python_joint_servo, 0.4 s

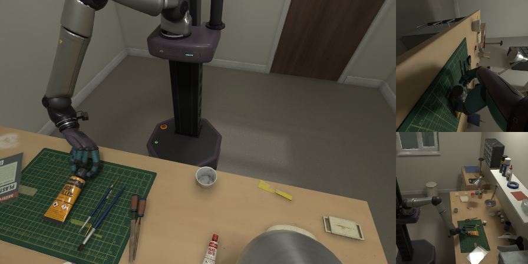R joints 22 71 -13 76 -90 -63 -19, 651 -149 41, 71 0 -71, 1 100 0, 47, tips 15 16 124, 23 78 126, 7 78 125, -10 41 61, -22 40 56. Torso joints 707. Camera 928 297 632, -66 -14 -73, -23 97 1
arm.servo_j([0.380, 1.243, -0.224, 1.328, -1.572, -1.096, -0.326])
arm.gripper.move(0.047)
arm.move_thumb(0.015, 0.016, 0.124)
arm.move_index(0.023, 0.078, 0.126)
arm.move_middle(0.007, 0.078, 0.125)
arm.move_ring(-0.010, 0.041, 0.061)
arm.move_little(-0.022, 0.040, 0.056)
torso.move(0.707)

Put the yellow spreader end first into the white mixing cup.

arm.servo_j([0.379, 1.211, -0.228, 1.362, -1.576, -1.101, -0.329])
arm.gripper.move(0.048)
arm.move_thumb(0.015, 0.015, 0.124)
arm.move_index(0.023, 0.079, 0.126)
arm.move_ring(-0.010, 0.041, 0.065)
arm.move_little(-0.022, 0.040, 0.058)
